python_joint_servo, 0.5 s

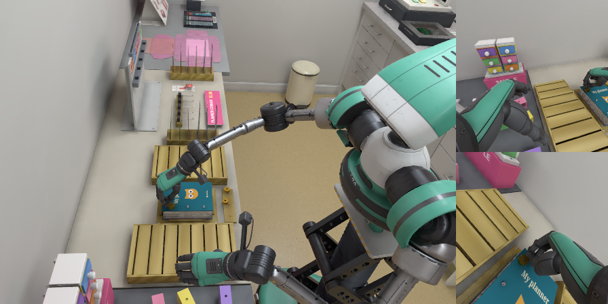R joints 57 41 -60 80 48 -54 25, 624 -207 38, 1 -1 -100, 98 21 1, 0, tips 17 55 117, 24 57 125, 5 43 118, -10 43 56, -22 42 51. L joints 31 24 -14 107 44 -78 37, 548 114 170, 0 -56 -83, -100 0 -1, 96, tips 15 12 123, 21 -106 124, 4 -106 125, -13 -107 122, -28 -104 102. Torso joints 301. Base. Camera 640 631 1001, -18 -73 -65, -98 16 9
right.servo_j([1.000, 0.714, -1.045, 1.394, 0.831, -0.943, 0.429])
right.gripper.move(0.000)
right.move_thumb(0.017, 0.055, 0.117)
right.move_index(0.024, 0.057, 0.125)
right.move_middle(0.005, 0.043, 0.118)
right.move_ring(-0.010, 0.043, 0.056)
right.move_little(-0.022, 0.042, 0.051)
left.servo_j([0.537, 0.418, -0.239, 1.874, 0.769, -1.353, 0.650])
left.gripper.move(0.096)
left.move_thumb(0.015, 0.012, 0.123)
left.move_index(0.021, -0.106, 0.124)
left.move_middle(0.004, -0.106, 0.125)
left.move_ring(-0.013, -0.107, 0.122)
left.move_little(-0.028, -0.104, 0.102)
torso.move(0.301)
base.move(0.000, 0.000, 0.000)

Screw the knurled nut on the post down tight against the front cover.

right.servo_j([0.998, 0.719, -1.044, 1.403, 0.829, -0.946, 0.433])
right.move_thumb(0.019, 0.071, 0.108)
right.move_index(0.020, 0.037, 0.117)
right.move_middle(0.004, 0.038, 0.116)
right.move_ring(-0.011, 0.043, 0.056)
right.move_little(-0.021, 0.041, 0.051)
left.servo_j([0.534, 0.420, -0.237, 1.881, 0.769, -1.354, 0.652])
